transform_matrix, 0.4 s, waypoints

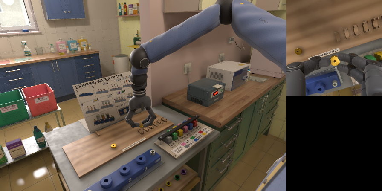R 726 -103 90, 0 0 -100, -33 -94 0, 15, tips 0 -20 158, 15 18 161, -15 18 160. Base. Camera 107 310 596, 75 -52 -41, -59 -81 -4
matrix: 0.944 -0.331 0.000 0.726 -0.331 -0.944 -0.003 -0.103 0.001 0.003 -1.000 0.090; gripper: 0.015; thumb: 0.000 -0.020 0.158; index: 0.015 0.018 0.161; middle: -0.015 0.018 0.160
base: 0.000 0.000 0.000

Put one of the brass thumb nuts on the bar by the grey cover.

matrix: 0.940 0.340 -0.004 0.687 0.340 -0.940 -0.004 -0.127 -0.005 0.002 -1.000 0.091; gripper: 0.000; thumb: 0.000 -0.012 0.154; index: 0.015 0.010 0.157; middle: -0.015 0.010 0.156
